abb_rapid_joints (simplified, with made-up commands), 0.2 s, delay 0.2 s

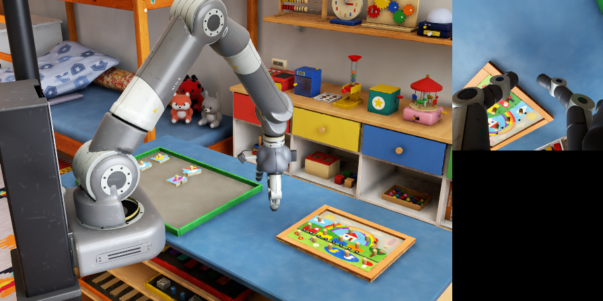R joints -8 34 12 108 -22 45 -55, 558 168 87, 1 -1 -100, 37 93 0, 28, tips 0 -27 176, 30 124 157, 0 25 178, -30 124 157. Torso joints 739. Base. Camera -130 -1078 845, 37 84 -39, 91 -40 -2
MoveAbsJ [-8.0,33.8,11.6,108.2,-21.7,44.9,-54.6], v10, fine, tool0;
g_MoveTo 28.3;
Set_thumb [0.0,-26.8,175.6];
Set_index [30.3,124.2,157.2];
Set_middle [0.0,24.7,178.2];
Set_ring [-30.3,124.2,157.1];
Set_torso [739.5];
Set_base [0.0,0.0,0.0];

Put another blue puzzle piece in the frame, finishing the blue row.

MoveAbsJ [-21.1,29.8,11.4,115.4,-19.5,41.1,-41.3], v400, fine, tool0;
g_MoveTo 28.8;
Set_thumb [0.0,-27.3,175.6];
Set_index [30.3,123.9,157.7];
Set_middle [0.0,25.3,178.2];
Set_ring [-30.3,123.9,157.5];
